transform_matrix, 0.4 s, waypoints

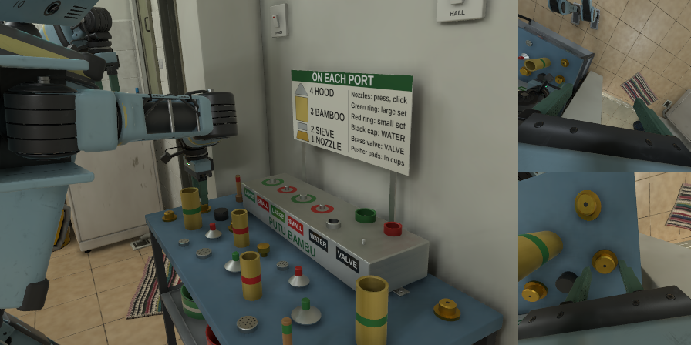R 499 76 43, 0 -1 -100, 24 97 0, 49. L 362 300 347, 0 1 -100, 0 100 1, 110. Base. Camera -90 -898 463, 61 73 -30, 75 -66 -7
right matrix: -0.971 0.241 0.003 0.499 0.241 0.971 -0.005 0.076 -0.004 -0.004 -1.000 0.043; gripper: 0.049
left matrix: -1.000 -0.001 0.003 0.362 -0.001 1.000 0.006 0.300 -0.003 0.006 -1.000 0.347; gripper: 0.110
base: 0.000 0.000 0.000

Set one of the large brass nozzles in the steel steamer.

right matrix: -0.971 0.241 0.004 0.499 0.241 0.971 -0.004 0.076 -0.005 -0.003 -1.000 0.019
left matrix: -1.000 -0.001 0.003 0.362 -0.001 1.000 0.006 0.300 -0.003 0.006 -1.000 0.346
